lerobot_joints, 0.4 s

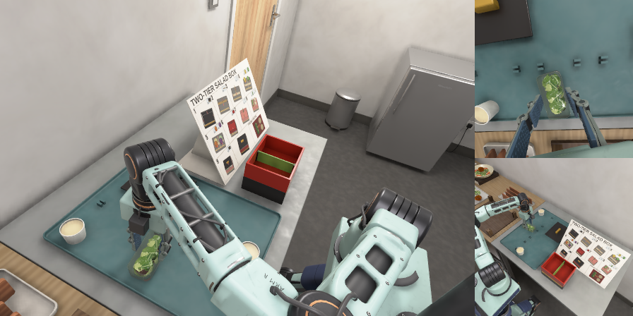R joints -75 80 -98 101 81 92 55, 502 210 57, 8 1 -100, -98 -15 -8, 54. Torso joints 303. Base. Camera 229 491 663, 24 -73 -64, -90 -41 12
{"j1.pos": -75.1, "j2.pos": 79.9, "j3.pos": -97.8, "j4.pos": 100.7, "j5.pos": 81.4, "j6.pos": 91.8, "j7.pos": 54.7, "grip.pos": 39, "t1.pos": 302.5, "forward.pos": 0.0, "left.pos": 0.0, "turn_left.pos": 0.0}

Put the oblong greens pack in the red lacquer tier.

{"j1.pos": -74.9, "j2.pos": 76.9, "j3.pos": -100.3, "j4.pos": 99.7, "j5.pos": 78.2, "j6.pos": 93.7, "j7.pos": 53.6, "grip.pos": 32, "t1.pos": 302.2, "forward.pos": -0.1, "left.pos": 0.0, "turn_left.pos": 0.0}
